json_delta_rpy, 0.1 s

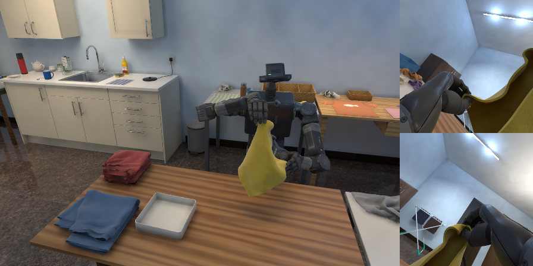R 681 -25 434, 83 14 -54, 53 9 84, 0, tips 17 46 122, 22 60 125, 4 57 124, -12 54 122, -27 57 109. L 668 86 245, 95 -30 2, -25 -83 -50, 0, tips 17 -41 123, 20 -57 124, 4 -48 126, -13 -47 122, -27 -49 109. Base. Camera 1677 -14 843, -88 -24 -42, -25 97 -2

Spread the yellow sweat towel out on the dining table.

{"right": {"position": {"x": -0.2, "y": -3.6, "z": -3.4}, "rotation": {"roll": -0.3, "pitch": 0.3, "yaw": 1.0}}, "left": {"position": {"x": 0.7, "y": 2.3, "z": 2.8}, "rotation": {"roll": 2.6, "pitch": 0.8, "yaw": -1.0}, "grip": 0.01}}
